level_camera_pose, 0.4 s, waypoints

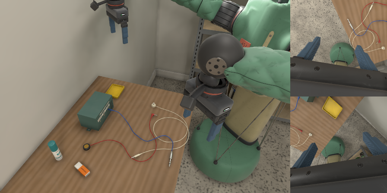R -115 398 827, 0 100 0, -52 0 85, 110. L 143 422 348, -3 100 -1, -51 0 86, 84. Camera 688, 0 68 74, 100 0 0
R471600457500600500448500585110 L536606337497600499449500586084

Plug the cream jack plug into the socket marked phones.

L518623344488599494451500587050
